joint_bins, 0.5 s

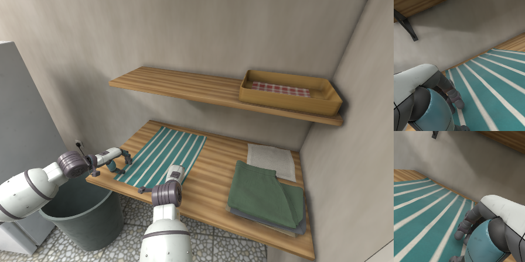R joints 33 19 -21 103 8 -52 27, 759 -122 809, 33 17 -93, 94 4 34, 32, tips 22 33 153, 30 85 155, 5 86 154. L joints 35 27 -25 102 13 -47 33, 765 156 809, 33 -20 -92, -94 5 -35, 33, tips 22 -32 153, 30 -85 155, 6 -86 154. Torso joints 500. Base. Camera 246 -394 1504, 78 26 -57, 33 -94 2

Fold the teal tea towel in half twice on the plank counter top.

108 135 133 151 126 125 131 88 127 126 128 128 128 128 128 128 128 108 129 132 152 115 120 134 83 128 130 128 128 128 128 128 128 128 128 128 128 128
